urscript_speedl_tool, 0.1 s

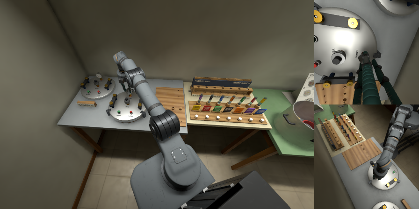R -240 713 733, -4 99 9, -72 -9 68, 35. Base. Head -28 51. Camera 834, 0 78 63, 100 0 0

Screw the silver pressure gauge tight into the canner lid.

speedl(in_tool([-0.010, -0.005, 0.000, -0.04, 0.05, 2.04]), a=5)
rq_move(193)
set_base([0.000, 0.000, 0.00])
set_head([0.00, 0.00])
